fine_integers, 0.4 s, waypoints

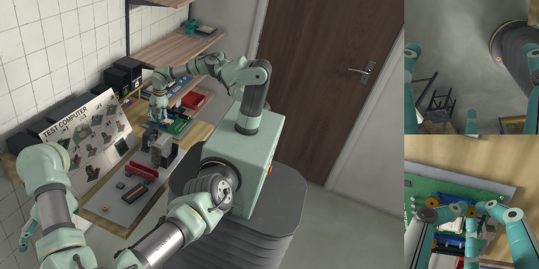R 535 -441 54, 0 1 -100, 95 -30 -1, 13, tips 0 -15 146, 13 7 146, -13 7 146. L 329 427 307, -1 0 -100, 30 -95 0, 142, tips 0 82 147, 71 -41 147, -71 -41 147. Base. Camera -89 765 1011, 24 -76 -60, -92 -38 12
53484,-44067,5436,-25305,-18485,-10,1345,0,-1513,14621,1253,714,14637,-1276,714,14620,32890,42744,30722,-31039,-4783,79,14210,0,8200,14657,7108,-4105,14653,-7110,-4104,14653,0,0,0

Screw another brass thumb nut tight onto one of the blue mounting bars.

53449,-44065,5113,-30194,-8493,-66,0,0,-785,14285,224,109,14067,-302,182,14104,32875,42745,30726,-31048,-4784,76,14210,0,8202,14656,7109,-4106,14652,-7109,-4104,14653,16,14,2
